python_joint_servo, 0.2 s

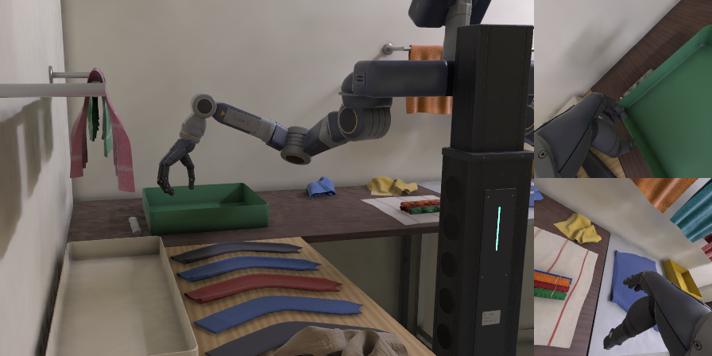R joints 91 62 -60 135 59 -104 40, 346 -343 173, 0 0 -100, 95 -32 0, 96, tips 15 -12 123, 21 106 124, 4 106 125, -13 107 122, -28 104 102. L joints 20 73 62 78 -64 -88 -3, 363 628 130, -2 -22 -98, -8 -97 22, 40, tips 15 -19 125, 21 -74 126, 4 -75 126, -13 -75 122, -28 -77 110. Torso joints 475. Base. Camera -1259 812 468, 95 -25 -19, -26 -97 0
right.servo_j([1.594, 1.086, -1.039, 2.356, 1.024, -1.820, 0.698])
right.gripper.move(0.096)
right.move_thumb(0.015, -0.012, 0.123)
right.move_index(0.021, 0.106, 0.124)
right.move_middle(0.004, 0.106, 0.125)
right.move_ring(-0.013, 0.107, 0.122)
right.move_little(-0.028, 0.104, 0.102)
left.servo_j([0.342, 1.267, 1.081, 1.362, -1.125, -1.532, -0.049])
left.gripper.move(0.040)
left.move_thumb(0.015, -0.019, 0.125)
left.move_index(0.021, -0.074, 0.126)
left.move_middle(0.004, -0.075, 0.126)
left.move_ring(-0.013, -0.075, 0.122)
left.move_little(-0.028, -0.077, 0.110)
torso.move(0.475)
base.move(0.000, 0.000, 0.000)

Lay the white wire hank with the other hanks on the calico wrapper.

right.servo_j([1.582, 1.089, -1.047, 2.347, 1.015, -1.819, 0.704])
left.servo_j([0.343, 1.266, 1.080, 1.349, -1.127, -1.528, -0.039])
base.move(0.010, 0.003, 0.000)
